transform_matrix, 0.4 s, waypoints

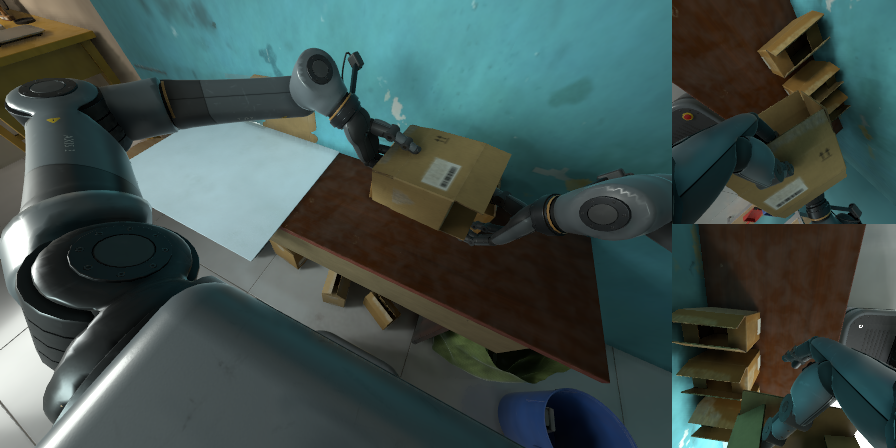R 527 -103 751, 55 76 -35, -21 -29 -94, 96, tips 16 -12 122, 29 105 124, 6 107 125, -18 107 121. L 508 61 856, 2 -100 -1, -13 -2 99, 0, tips 17 -41 123, 24 -54 124, 6 -53 125, -13 -52 121. Camera 114 32 1137, 51 25 -82, 44 -90 0
right matrix: 0.810 -0.207 0.549 0.527 -0.586 -0.287 0.757 -0.103 0.001 -0.935 -0.354 0.751; gripper: 0.096; thumb: 0.016 -0.012 0.122; index: 0.029 0.105 0.124; middle: 0.006 0.107 0.125; ring: -0.018 0.107 0.121
left matrix: 0.991 -0.133 0.018 0.508 0.016 -0.017 -1.000 0.061 0.134 0.991 -0.015 0.856; gripper: 0.000; thumb: 0.017 -0.041 0.123; index: 0.024 -0.054 0.124; middle: 0.006 -0.053 0.125; ring: -0.013 -0.052 0.121

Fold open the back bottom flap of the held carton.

right matrix: 0.835 -0.195 0.515 0.554 -0.550 -0.297 0.780 -0.121 0.001 -0.935 -0.356 0.763; thumb: 0.017 -0.013 0.122; index: 0.029 0.107 0.124; ring: -0.018 0.106 0.121
left matrix: 0.991 -0.132 0.016 0.507 0.014 -0.018 -1.000 0.061 0.132 0.991 -0.016 0.856; thumb: 0.022 -0.068 0.110; index: 0.023 -0.036 0.116; middle: 0.006 -0.045 0.121; ring: -0.013 -0.048 0.120
